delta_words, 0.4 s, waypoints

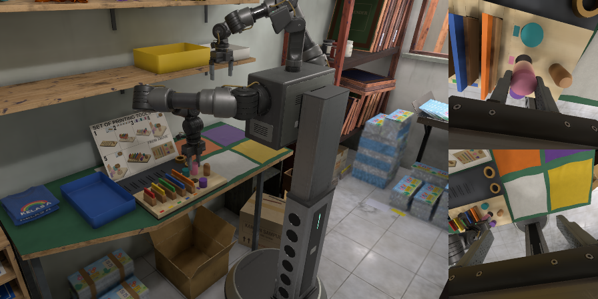R -6 405 1591, 0 100 0, 72 0 69, 110. L -128 780 1350, 0 100 0, 71 0 70, 39. Base. Camera 895, 1 46 89, 100 -2 0

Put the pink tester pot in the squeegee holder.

R right 0 L down 29 tipaway 0 close 6 B500500500
